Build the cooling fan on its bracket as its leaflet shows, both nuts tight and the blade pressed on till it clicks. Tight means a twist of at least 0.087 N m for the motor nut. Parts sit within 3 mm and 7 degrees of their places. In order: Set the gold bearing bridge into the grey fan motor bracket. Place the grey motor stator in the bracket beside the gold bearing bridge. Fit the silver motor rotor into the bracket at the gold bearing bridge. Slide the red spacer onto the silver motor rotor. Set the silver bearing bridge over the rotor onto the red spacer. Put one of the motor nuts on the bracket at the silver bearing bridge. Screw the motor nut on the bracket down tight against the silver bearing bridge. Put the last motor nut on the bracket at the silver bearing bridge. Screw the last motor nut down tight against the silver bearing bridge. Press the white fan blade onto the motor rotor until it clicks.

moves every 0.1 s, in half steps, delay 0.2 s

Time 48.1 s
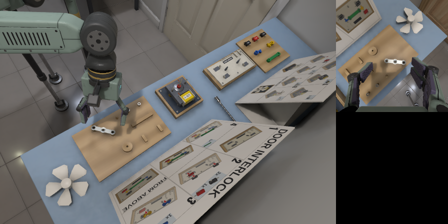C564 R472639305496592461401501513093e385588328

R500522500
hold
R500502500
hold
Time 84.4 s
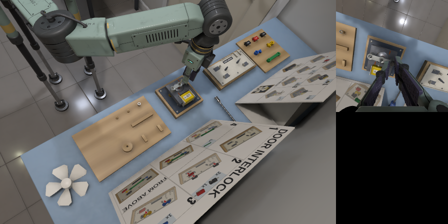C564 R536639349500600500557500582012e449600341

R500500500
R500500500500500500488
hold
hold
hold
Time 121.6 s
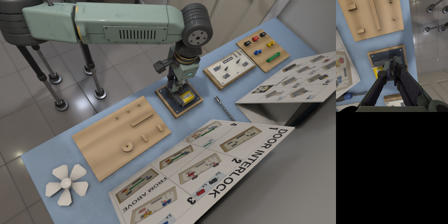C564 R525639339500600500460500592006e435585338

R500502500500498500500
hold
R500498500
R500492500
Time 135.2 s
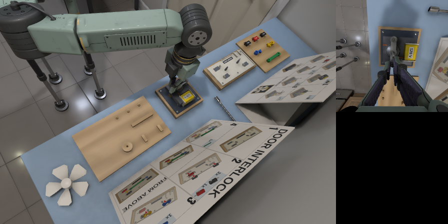C564 R525640340500600500556500417006e435591335

R500498500500610500500
R500498500498614501500e503498503
R500498500498612501500
R500498500500610500500
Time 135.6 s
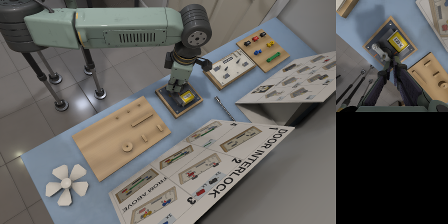C564 R525640340500600500479501402006e434587337

R500498500500610500500e502504499
R500498500500612500500
R499498498500612500500
R499498498500612500500e502500499
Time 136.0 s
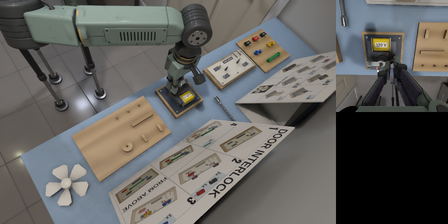C564 R525640340500600500415500447006e435587337

R499498498500612500500e503512495
R499498498500612500500
R499498498500614500500
R499498498500610500500
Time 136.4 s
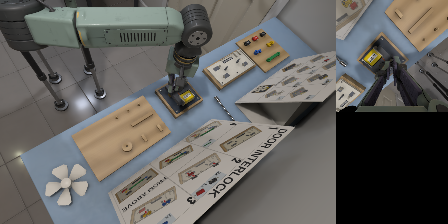C564 R525640339500600500403500524006e435588337

R499498498500602500500
R499498498500564500500
R500498500500526500500
hold
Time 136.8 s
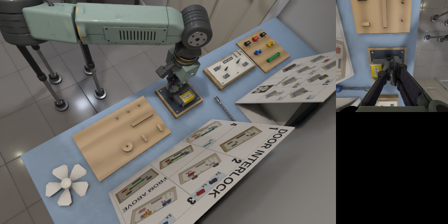C564 R525640339500600500449500586006e435584338

hold
R500498500500500500500
hold
R500498500500500500510
R500498500500500500506
hold
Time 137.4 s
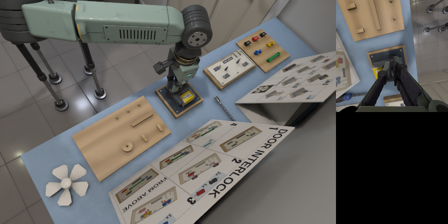C564 R525640339500600500459500591006e435583339

hold
R500498500
R500490500
R500486500500476500500
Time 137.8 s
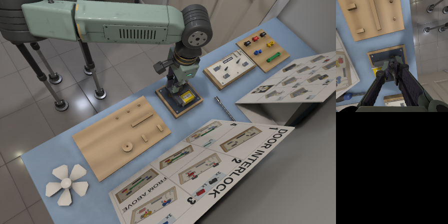C564 R525639339500600500459500591012e435583339

R497492500500434500500
R497500500500400500500
R499502498500390500500
R500500500500390500500
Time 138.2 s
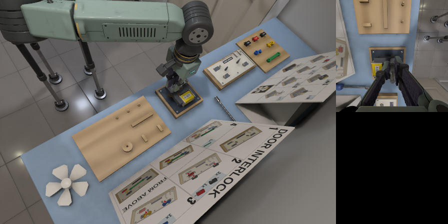C564 R525638339500600500433500575012e435584338

R500500500500388500500
R500500500500390500500
R498500501500388500500
R500500503500388500500
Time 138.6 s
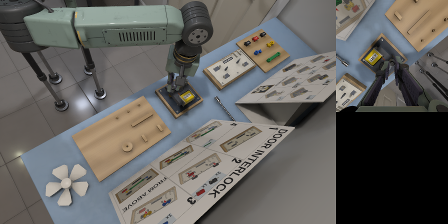C564 R525638339500600500400500504012e435588337

R500500503500386500500
R501500502500386500500
R500502500500390500500
R498500501500388500500
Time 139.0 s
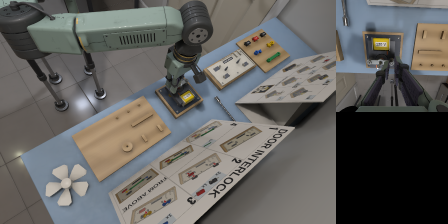C564 R524638339500600500428500431012e435591335

R497500500500388500500
R497500500500388500500
R499500498500388500500
R500500500500388500500
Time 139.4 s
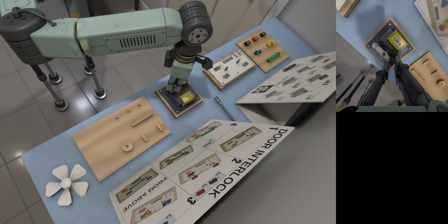C564 R524638339500600500500500400012e436594334

R500500500500390500500
R500500500500388500500
R499500498500388500500
R499500498500390500500e498494501
